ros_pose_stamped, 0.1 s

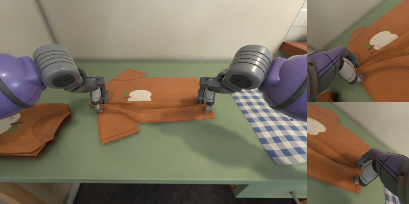R 590 -180 815, 0 1 -100, 100 -1 0, 33, tips 15 27 123, 21 73 125, 4 76 125, -12 75 122. L 594 183 815, 1 0 -100, -100 1 -1, 31, tips 16 -27 123, 21 -71 125, 4 -74 124, -12 -72 122. Base. Head 0 39. Camera 219 0 1134, 78 0 -63, 0 -100 0
right_pose: {position: {x: 0.5899, y: -0.1796, z: 0.8152}, orientation: {x: -0.711, y: -0.704, z: -0.004, w: 0.001}}
right_gripper: {position: 0.0333}
right_thumb: {thumb_x: 0.0152, thumb_y: 0.0265, thumb_z: 0.1232}
right_index: {index_x: 0.0208, index_y: 0.0732, index_z: 0.1247}
right_middle: {middle_x: 0.0039, middle_y: 0.0765, middle_z: 0.1245}
right_ring: {ring_x: -0.0122, ring_y: 0.0746, ring_z: 0.1219}
left_pose: {position: {x: 0.5941, y: 0.1831, z: 0.8151}, orientation: {x: -0.704, y: 0.710, z: -0.003, w: 0.002}}
left_gripper: {position: 0.0308}
left_thumb: {thumb_x: 0.0159, thumb_y: -0.0272, thumb_z: 0.1229}
left_index: {index_x: 0.0207, index_y: -0.0714, index_z: 0.1248}
left_middle: {middle_x: 0.0040, middle_y: -0.0745, middle_z: 0.1244}
left_ring: {ring_x: -0.0122, ring_y: -0.0722, ring_z: 0.1217}
base: {forward: 0.0000, left: 0.0000, turn_left: 0.000}
head: {pan: -0.002, tilt: 0.680}

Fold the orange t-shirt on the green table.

right_pose: {position: {x: 0.5900, y: -0.1798, z: 0.8116}, orientation: {x: -0.710, y: -0.704, z: -0.003, w: 0.002}}
right_gripper: {position: 0.0000}
right_thumb: {thumb_x: 0.0178, thumb_y: 0.0524, thumb_z: 0.1149}
right_index: {index_x: 0.0208, index_y: 0.0585, index_z: 0.1217}
right_middle: {middle_x: 0.0039, middle_y: 0.0672, middle_z: 0.1229}
right_ring: {ring_x: -0.0122, ring_y: 0.0712, ring_z: 0.1219}
left_pose: {position: {x: 0.5939, y: 0.1831, z: 0.8111}, orientation: {x: -0.704, y: 0.710, z: 0.000, w: -0.001}}
left_gripper: {position: 0.0048}
left_thumb: {thumb_x: 0.0171, thumb_y: -0.0435, thumb_z: 0.1180}
left_index: {index_x: 0.0207, index_y: -0.0598, index_z: 0.1223}
left_middle: {middle_x: 0.0040, middle_y: -0.0673, middle_z: 0.1239}
left_ring: {ring_x: -0.0122, ring_y: -0.0683, ring_z: 0.1217}
base: {forward: 0.0002, left: -0.0001, turn_left: 0.000}
